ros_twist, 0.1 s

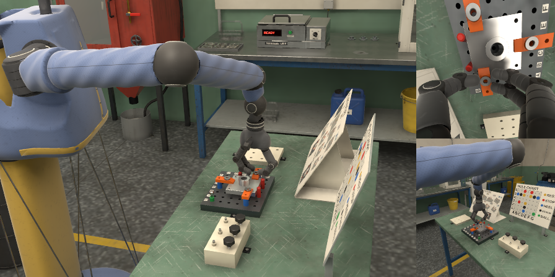R 770 -85 69, -2 1 -100, -92 40 2, 20, tips 0 -22 158, 15 20 160, -15 21 160. Base. Camera 871 -1678 945, -15 90 -42, 99 14 -6

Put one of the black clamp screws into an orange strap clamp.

twist: {linear: {x: -0.011, y: -0.047, z: 0.091}, angular: {x: 0.01, y: 0.01, z: -0.67}}
gripper: {position: 0.031}
thumb: {thumb_x: 0.000, thumb_y: -0.080, thumb_z: 0.000}
index: {index_x: 0.000, index_y: 0.090, index_z: 0.000}
middle: {middle_x: 0.000, middle_y: 0.075, middle_z: 0.000}
cmd_vel: {linear: {x: 0.000, y: 0.000}, angular: {z: 0.00}}
